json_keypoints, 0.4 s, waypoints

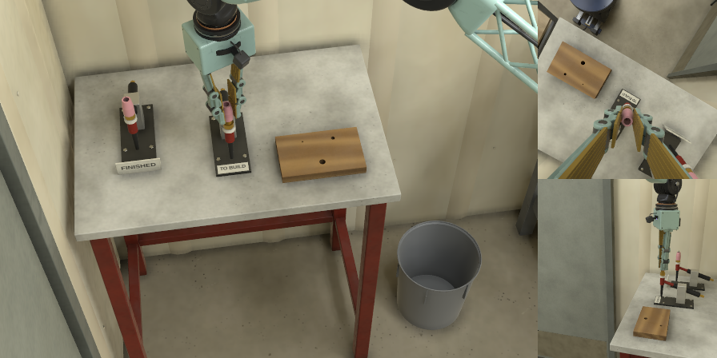R 666 767 190, 0 0 -100, -38 92 0, 23. Camera -609 799 1593, 61 -5 -79, -13 -99 -3
{"arm": {"points": [665.7, 767.5, 309.8, 674.0, 746.8, 189.9, 657.5, 787.1, 189.7]}}

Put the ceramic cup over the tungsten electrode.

{"arm": {"points": [665.7, 767.4, 300.7, 673.5, 748.5, 180.8, 658.3, 785.5, 180.7]}}
